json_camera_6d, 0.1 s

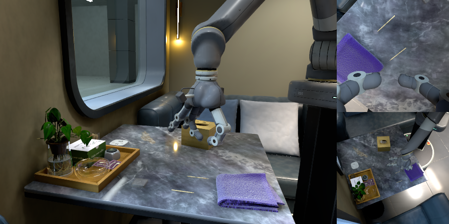R 104 84 706, 0 98 22, -56 -18 81, 26, tips 0 -31 157, 30 125 157, 0 19 160, -30 125 157. Camera 354, 1 -98 -21
{"arm": {"position": [0.104, 0.084, 0.706], "rotation": [-0.827, 0.119, -0.549, -0.562, -0.183, 0.807], "gripper": 0.026, "thumb": [0.000, -0.031, 0.157], "index": [0.030, 0.125, 0.157], "middle": [0.000, 0.019, 0.160], "ring": [-0.030, 0.125, 0.157]}}

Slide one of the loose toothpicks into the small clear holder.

{"arm": {"position": [0.092, 0.107, 0.718], "rotation": [-0.972, 0.039, -0.234, -0.236, -0.214, 0.948], "gripper": 0.021, "thumb": [0.000, -0.025, 0.158], "index": [0.030, 0.125, 0.157], "middle": [0.000, 0.018, 0.161], "ring": [-0.030, 0.125, 0.157]}}
